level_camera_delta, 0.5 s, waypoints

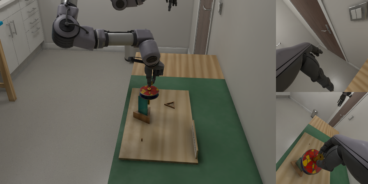R 59 640 1090, 0 100 0, 26 0 97, 17, tips 15 29 124, 22 62 125, 5 59 125, -12 42 56, -28 39 51. L 237 526 1923, 7 100 3, -40 5 -91, 96, tips 15 12 123, 26 -105 124, 5 -106 125, -16 -106 122, -40 -102 103. Base. Camera 862, 0 54 84, 100 0 0

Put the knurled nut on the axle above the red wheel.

R496513501500500500485t502514496i499491497m500495498r500500500l500500500 L500500500 B500500500
